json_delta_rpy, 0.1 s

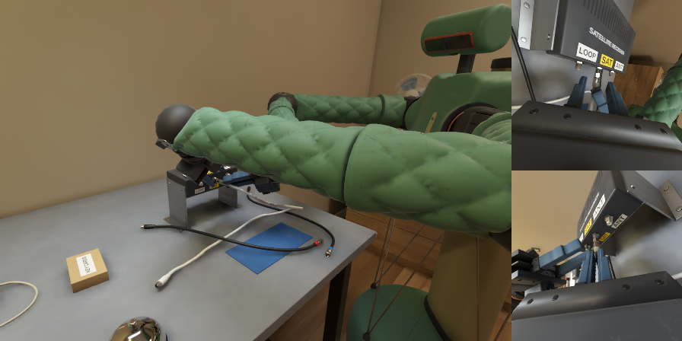R 727 323 127, 94 -9 -31, -32 -52 -79, 6. L 761 333 145, -11 -71 -70, -45 -59 67, 35. Camera 581 975 383, 11 -94 -32, -99 -12 2

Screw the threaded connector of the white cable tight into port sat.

{"right": {"grip": 0.00}, "left": {"position": {"x": 0.4, "y": -3.2, "z": -2.2}, "rotation": {"roll": 0.6, "pitch": 0.6, "yaw": -1.0}, "grip": 0.27}}
